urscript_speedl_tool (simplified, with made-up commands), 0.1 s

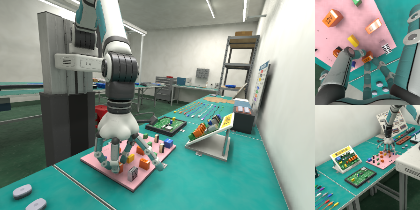R -89 250 347, 0 100 0, -50 0 -87, 23, tips 0 -20 147, 112 -36 129, 11 16 147, -12 16 147, -112 -37 129. Base. Camera 275, 2 22 98, 100 -9 0

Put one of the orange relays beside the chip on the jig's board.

speedl(in_tool([0.000, 0.000, 0.000, 0.00, 0.00, 0.00]), a=5)
rq_move(218)
set_thumb([0.000, 0.015, 0.000])
set_index([0.000, 0.000, 0.000])
set_middle([-0.005, -0.011, 0.000])
set_ring([0.011, -0.010, 0.000])
set_little([0.000, 0.000, 0.000])
set_base([0.000, 0.000, 0.00])
